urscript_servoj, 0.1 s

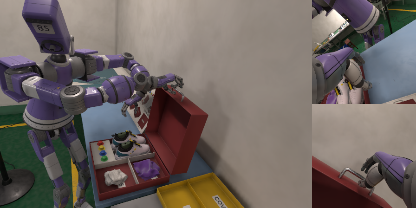R joints 104 -3 -78 68 32 -22 47, 597 287 445, 47 58 -66, 39 54 75, 30, tips 15 24 125, 24 70 125, 6 70 125, -10 40 66. L joints 111 87 -113 113 121 -77 -103, 276 320 169, 0 0 -100, 50 86 0, 67, tips 15 -6 124, 21 -88 125, 4 -87 125, -12 -88 121. Torso joints 493. Base. Camera 961 -596 806, -43 79 -44, 85 52 10
servoj([1.8113, -0.0504, -1.3563, 1.1783, 0.5612, -0.3877, 0.8263]) # right
rq_move(174) # right
set_thumb([0.015, 0.024, 0.125]) # right
set_index([0.024, 0.070, 0.125]) # right
set_middle([0.006, 0.070, 0.125]) # right
set_ring([-0.010, 0.040, 0.066]) # right
servoj([1.9390, 1.5141, -1.9720, 1.9708, 2.1042, -1.3497, -1.8037]) # left
rq_move(78) # left
set_thumb([0.015, -0.006, 0.124]) # left
set_index([0.021, -0.088, 0.125]) # left
set_middle([0.004, -0.087, 0.125]) # left
set_ring([-0.012, -0.088, 0.121]) # left
set_torso([0.493])
set_base([0.000, 0.000, 0.0000])

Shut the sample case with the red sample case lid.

servoj([1.8168, -0.0818, -1.3915, 1.1137, 0.5436, -0.3434, 0.8600]) # right
servoj([1.9374, 1.5127, -1.9732, 1.9677, 2.1051, -1.3483, -1.8064]) # left
rq_move(79) # left
set_middle([0.004, -0.088, 0.125]) # left
set_base([0.000, 0.000, 0.0001])
